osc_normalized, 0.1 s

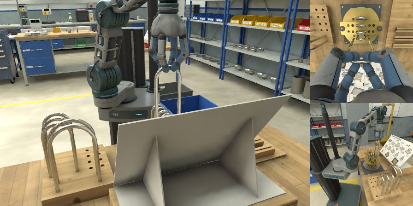R 458 226 373, -1 0 -100, 40 92 0, 16, tips 0 -17 156, 17 0 156, 0 18 156, -18 0 156. Base. Camera 1240 204 561, -93 -3 -37, -2 100 -2

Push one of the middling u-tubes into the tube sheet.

[-0.004, -0.001, -0.038, 0.000, 0.000, 0.000, 0.99, 0.000, 0.000, 0.000, 0.000, 0.000, 0.000, 0.000, 0.000, 0.000, 0.000, 0.000, 0.000, 0.000, 0.000, 0.000]
